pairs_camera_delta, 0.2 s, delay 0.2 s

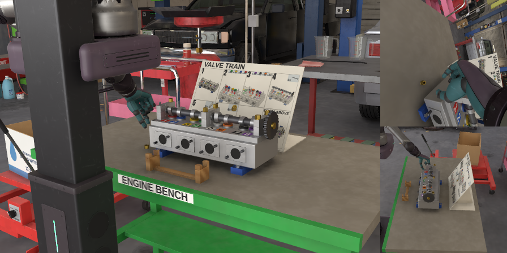R -153 -14 1569, 41 89 20, 11 -27 96, 23, tips 15 20 124, 15 73 125, 7 44 74, -10 40 66, -21 39 60. Base. Camera 499, -3 -96 -27

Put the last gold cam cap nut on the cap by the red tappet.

position x=+1 y=+52 z=+14 rotation rx=+0.2 ry=-0.5 rz=-0.1 grip=+1 thumb thumb_x=+0 thumb_y=+0 thumb_z=+0 index index_x=+0 index_y=+0 index_z=+0 middle middle_x=+0 middle_y=+0 middle_z=+0 ring ring_x=+0 ring_y=+1 ring_z=+0 little little_x=+0 little_y=+0 little_z=+0 | base forward=+0 left=+0 turn_left=+0.0
